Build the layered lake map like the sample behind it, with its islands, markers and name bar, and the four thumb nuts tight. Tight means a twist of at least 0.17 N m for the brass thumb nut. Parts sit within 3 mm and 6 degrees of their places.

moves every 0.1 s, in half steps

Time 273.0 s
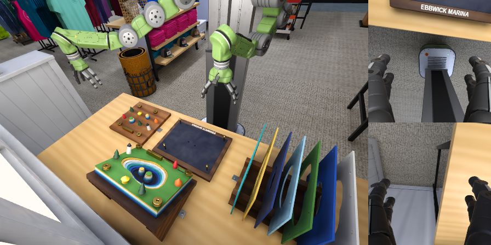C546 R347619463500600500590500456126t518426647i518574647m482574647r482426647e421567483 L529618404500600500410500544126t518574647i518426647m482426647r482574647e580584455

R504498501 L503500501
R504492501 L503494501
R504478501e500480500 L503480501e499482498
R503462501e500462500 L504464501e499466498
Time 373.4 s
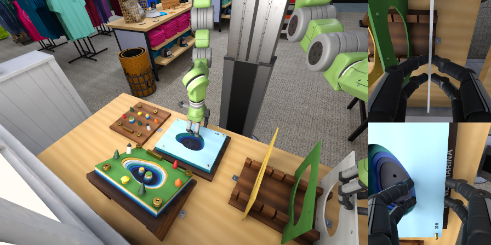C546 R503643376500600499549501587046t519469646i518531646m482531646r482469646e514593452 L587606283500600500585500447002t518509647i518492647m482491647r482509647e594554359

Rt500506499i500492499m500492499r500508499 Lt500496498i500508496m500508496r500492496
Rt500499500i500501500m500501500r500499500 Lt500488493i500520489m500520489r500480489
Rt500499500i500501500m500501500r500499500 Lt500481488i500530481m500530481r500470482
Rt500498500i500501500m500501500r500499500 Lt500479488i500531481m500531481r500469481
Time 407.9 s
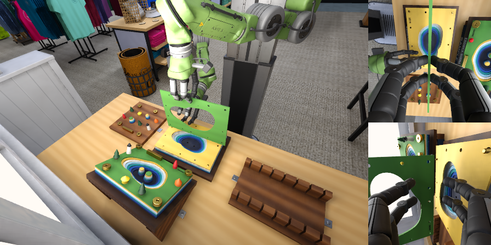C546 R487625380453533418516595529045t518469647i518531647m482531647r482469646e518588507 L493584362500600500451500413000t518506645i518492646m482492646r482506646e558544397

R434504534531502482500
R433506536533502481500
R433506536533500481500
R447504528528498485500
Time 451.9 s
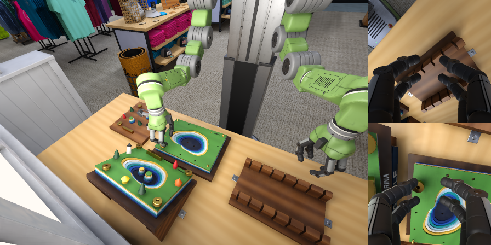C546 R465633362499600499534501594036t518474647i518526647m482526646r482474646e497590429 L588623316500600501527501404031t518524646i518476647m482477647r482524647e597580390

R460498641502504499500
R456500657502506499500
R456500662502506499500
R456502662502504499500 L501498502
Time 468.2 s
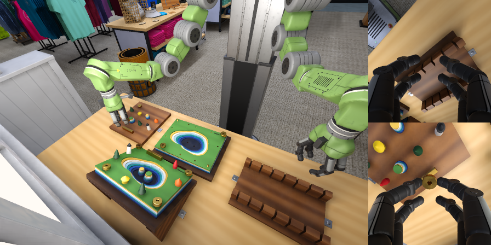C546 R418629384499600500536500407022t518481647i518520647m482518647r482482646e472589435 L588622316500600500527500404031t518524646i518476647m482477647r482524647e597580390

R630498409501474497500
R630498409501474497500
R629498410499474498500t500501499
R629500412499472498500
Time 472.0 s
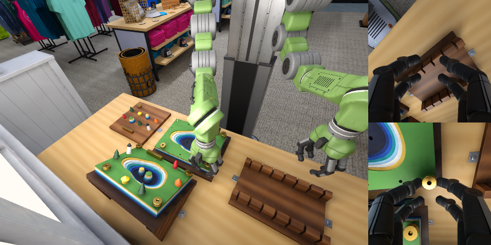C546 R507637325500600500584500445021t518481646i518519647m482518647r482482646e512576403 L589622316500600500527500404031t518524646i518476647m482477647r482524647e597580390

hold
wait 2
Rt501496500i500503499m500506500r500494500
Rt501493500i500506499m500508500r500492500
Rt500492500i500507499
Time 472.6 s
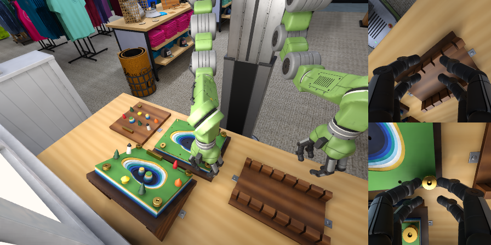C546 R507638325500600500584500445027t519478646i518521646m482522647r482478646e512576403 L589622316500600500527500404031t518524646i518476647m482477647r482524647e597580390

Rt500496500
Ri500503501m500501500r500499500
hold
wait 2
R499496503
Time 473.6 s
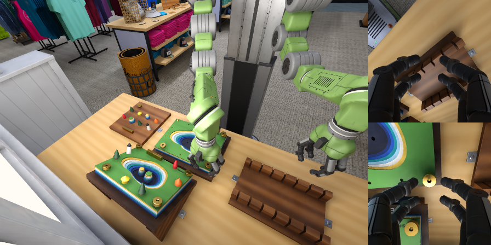C546 R507635325500600500584500446036t519474646i518526647m482526647r482474646e512576403 L589622316500600500527500404031t518524646i518476647m482477647r482524647e597580390

R484480523500490500500
R464488547500478500500
R441494574500462500500
R426500599500450500500
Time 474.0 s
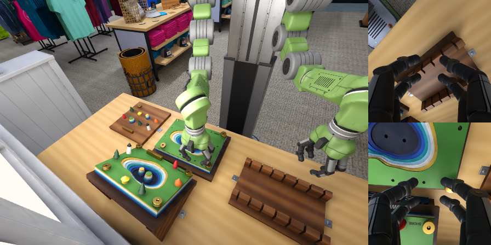C546 R498633336500600499593500464036t519474646i518526647m482526647r482474646e509585410 L589622316500600500527501404031t518524646i518476647m482477647r482524647e597580390

R416500612503444501500
R412500618503442501500
R410500619503440501500
R411500620503438501500
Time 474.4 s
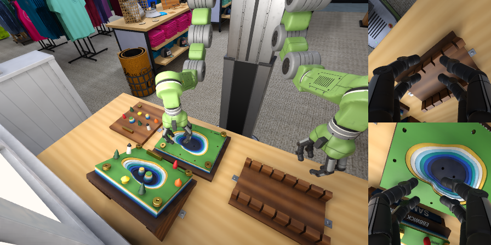C546 R479632361500600499600500506036t519474646i518526647m482526647r482474646e503596428 L588622316500600500527501404031t518524646i518476647m482477647r482524647e597580390

R409500621503438501500
R412500622503440501500
R410500623503440501500
R409500626503440501500
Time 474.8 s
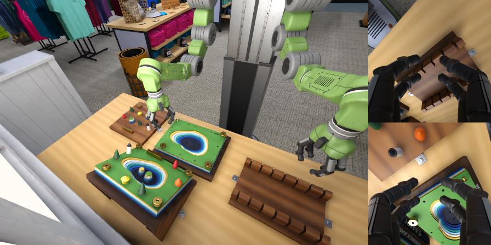C546 R460632386500600499587501549036t519474646i518526647m482526647r482474646e500598446 L589622316500600500527501404031t518524646i518476647m482477647r482524647e597580390

R411500625503440501500
R409502626503438501500
R409502626503440501500
R409500626503440501500
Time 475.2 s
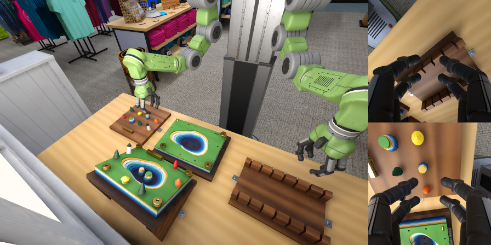C546 R441632412500600499558501581036t519474646i518526647m482526647r482474646e498595458 L588622316500600500527500404031t518524646i518476647m482477647r482524647e597580390

R408500624503440501500
R418504611501448502500
R438514587501460502500
R462524556501474502500
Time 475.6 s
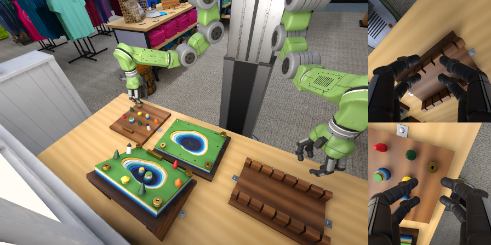C546 R426634433501600499527501596036t519474646i518526647m482526647r482474646e494592463 L588622317500600500527500404031t518524646i518476647m482477647r482524647e597580390

R482530528503488501500
R493528510
R501518502
R503508501
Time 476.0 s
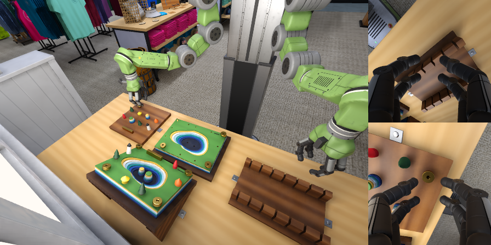C546 R424639435501600500524500597036t519474646i518526647m482526647r482474646e493594464 L588622316500600500527500404031t518524646i518476647m482477647r482524647e597580390

hold
Re511458504
Re511456504
Re511456504
Re511456504
Re511456504
R502500499
R504500498
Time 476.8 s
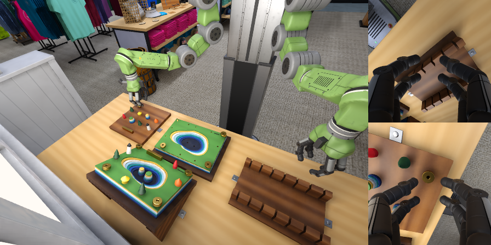C546 R424640435500600500524500597036t519474646i518526647m482526647r482474646e494594464 L588622316500600500527500404031t518524646i518476647m482477647r482524647e597580390

Re511460504
Re511458504
hold
R501500502 L501498502
R501502502 L501494502
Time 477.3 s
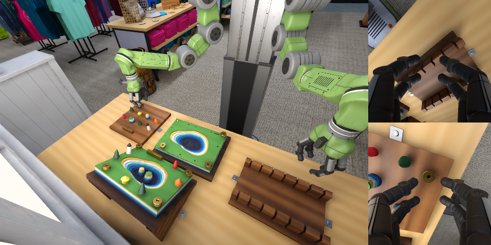C546 R425640435500600500524500597036t519474646i518526647m482526647r482474646e494594464 L588622316500600500527500404031t518524646i518476647m482477647r482524647e597580390

R501506502 L501486502
R501514502 L501480502
R500522500 L496476502500496500500
R500524500 L478480501500482500500
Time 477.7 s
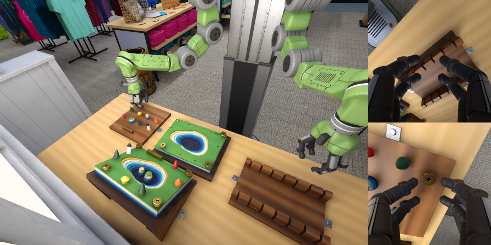C546 R425644434501600500524500597036t519474646i518526647m482526647r482474646e494596464 L587618316500600500530500405031t518524646i518476647m482477647r482524647e597578390

R500524500t500502500i500498500m500497500r500502500 L455490502500460500500
R501516502t500505500i500495500m500495500r500505500 L425496503500432500500e474504492
R501508502i500495500m500495500 L398496506500408500500e465496489
Rt500505500i500495500m500495500r500505500 L384498510500392500500e459496487
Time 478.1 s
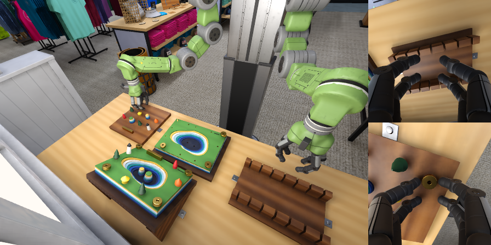C546 R425647434500600500524500597028t519478646i518522647m482522647r482478646e494597464 L570617317500600500575500434031t518524646i518476647m482477647r482524647e592578388

R501500502498498501500t500502499i500496499m500496499r500504499 L380498512500386500500
Rt499512495i500481493m500481493r500518493 L379498514498384501500
R501500502500500500500t499502500i500497499m500497499r500503499 L381498518499384503500e448510482
Rt500510497i500485495m500487495r500513496e497498499 L384500521499386503500e447502484
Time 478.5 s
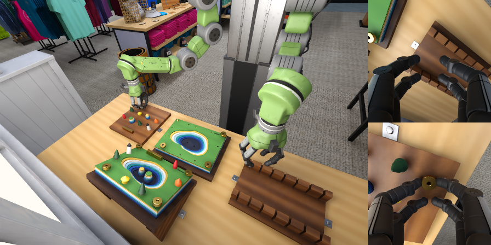C546 R424647434500600500524500597021t518481646i518518646m482511644r482488643e494598464 L544617320501600500599499513031t518524646i518476647m482477647r482524647e581579384

R503496501t500519492i500474488m500482491r500518491 L386498524501388502500
R503484501m500480490r500520490 L388500528501390502500
R501468502t500517494i500478491m500489496r500511496 L390504529499394503500e440496489
R504452500500498500500t500510497i500486495m500498500r500502500 L410520525499414503500e453500497
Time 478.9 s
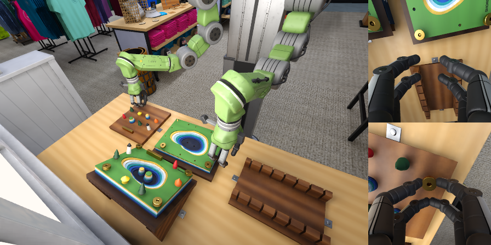C546 R424642434500600500524500597018t518483646i518517646m482505642r482494642e494596464 L519618326501600500561499579031t518524646i518476647m482477647r482524647e568580381

R510442498500494500500t500503500i500496500m500507504r500493504 L436538520499438503500e467518499
R529446487500476500500t500502500m500507503r500493503 L468552512499466503500
R551452473500454500500t500503499 L490552502499486503500
R577468461500432500500 L502544499
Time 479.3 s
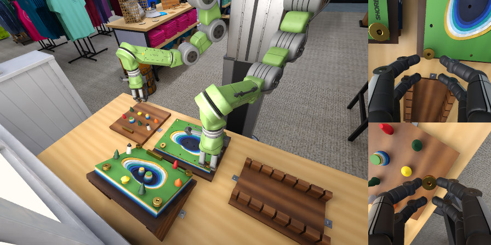C546 R432632431499600500500500600021t518481647i518518647m482512645r482487645e497591464 L512629328501600500542499591031t518524646i518476647m482477647r482524647e564584382

R593486452500416500500i499496499m500502501r500498501 L504526500
R598496445500408500500t500502500i499497499m500503501r500497501 L504510500
R597500444500404500500i499497499
R593500443501404497500i499498499m500503500r500497500
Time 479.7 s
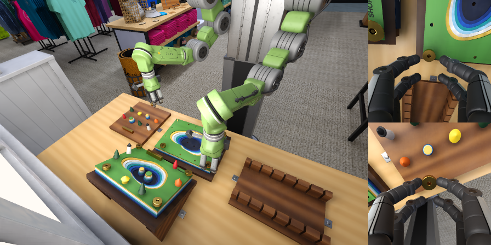C546 R452631419499600500437499578022t518481647i518519647m482514646r482485646e509588467 L513631327500600500542500591031t518524646i518476647m482477647r482524647e564587382

R590500442501404497500t500502499i499498499e524496505
R591500440499404498500i499498499m500502500e519496503
R589500439499406498500t500501499i499498499e513492501
R576500444499420498500e506486495 Le500498500
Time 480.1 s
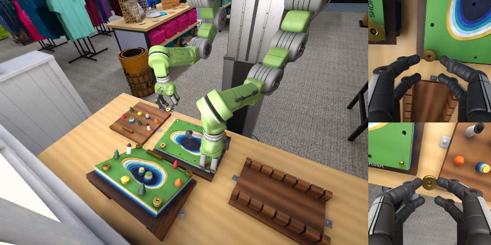C546 R470631406499600501402499520022t518481647i518519647m482516646r482483646e513587468 L513631327500600500542500591031t518524646i518476647m482477647r482524647e564586382

R563502454499434498500i499498500
R542504471499458498500t500503499i499496499m500498500r500502500
R520504487497480499500t500506499i499492498m500495499r500505499
R506502495497492499500i499493498
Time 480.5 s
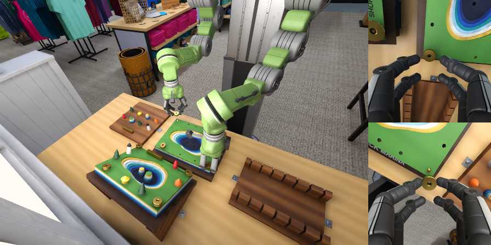C546 R478632400500600500400500493021t518482647i518519647m482514645r482486645e514583467 L513631327500600500542500591031t518524646i518476647m482477647r482524647e564586382

R502502499t500504499i499494498m500498499r500502499
Rt500503498i499496498m500501500r500499500
Rt500502499i499497499m500502501r500497501
R501498502i499497499m500503501
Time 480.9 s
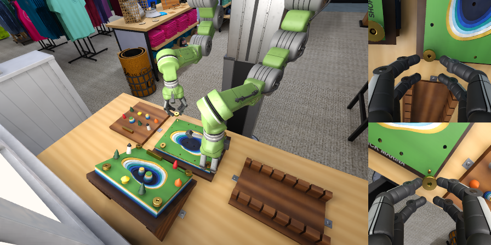C546 R478633400500600500400500493021t518482646i518519647m482513645r482486645e514583467 L513631327500600500542500591031t518524646i518476647m482477647r482524647e564586382

Rt500501500i499497500r500497501
Ri499498500
Ri499498499
Ri499498499m500501500
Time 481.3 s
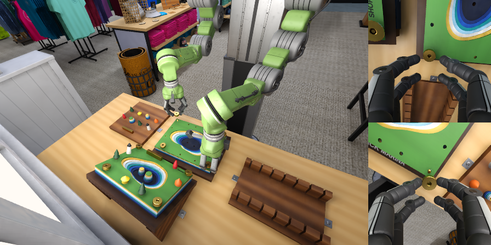C546 R478633400500600500400500493022t518481647i518519647m482515646r482484646e514583467 L513631327500600500542500591031t518524646i518476647m482477647r482524647e564586382

Ri499498499 L503500501
Rr500499500 L504500500
Ri499498500m500501501
Ri499498500
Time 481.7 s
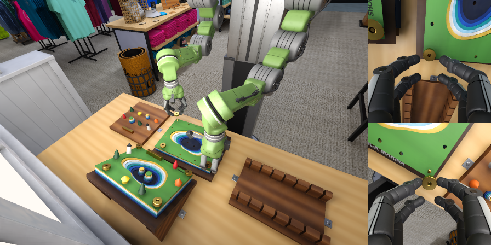C546 R478633400500600500400500493022t518481647i518519647m482516646r482483646e514583467 L513632327500600500542500591031t518524646i518476647m482477647r482524647e564587382

hold
Ri499498499
R501502497i499498499 L501502502
R503506492i499498499 L501508502
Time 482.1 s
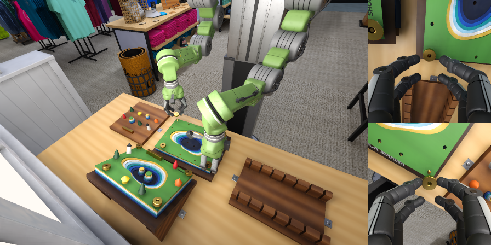C546 R478633400500600500400500493022t518481647i518519647m482517647r482483646e514583467 L513632327500600500542500591031t518524646i518476647m482477647r482524647e564587382

R503510488 L501516502
R503510488 L502522499
R503508492 L502522499
R503506497 L503518501t500496500i500505500m500504500r500495500
